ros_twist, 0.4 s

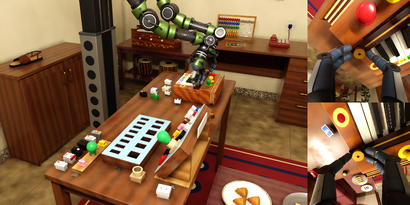R 546 -62 918, 0 1 -100, 38 93 1, 33, tips 0 -26 145, 12 24 146, -12 24 146. L 558 174 918, 1 1 -100, -74 -68 -1, 34, tips 0 26 145, 12 -25 147, -12 -25 147. Base. Camera 813 -1469 1511, -32 83 -45, 94 35 0

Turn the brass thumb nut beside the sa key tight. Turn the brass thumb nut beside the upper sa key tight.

right_twist: {linear: {x: -0.001, y: 0.000, z: 0.000}, angular: {x: 0.01, y: 0.01, z: 2.13}}
right_gripper: {position: 0.033}
right_thumb: {thumb_x: 0.000, thumb_y: 0.000, thumb_z: 0.000}
right_index: {index_x: 0.000, index_y: 0.000, index_z: 0.000}
right_middle: {middle_x: 0.000, middle_y: 0.000, middle_z: 0.000}
left_twist: {linear: {x: -0.002, y: 0.001, z: 0.000}, angular: {x: -0.01, y: 0.01, z: 2.14}}
left_gripper: {position: 0.034}
left_thumb: {thumb_x: 0.000, thumb_y: 0.000, thumb_z: 0.000}
left_index: {index_x: 0.000, index_y: 0.000, index_z: 0.000}
left_middle: {middle_x: 0.000, middle_y: 0.000, middle_z: 0.000}
cmd_vel: {linear: {x: 0.000, y: 0.000}, angular: {z: 0.000}}
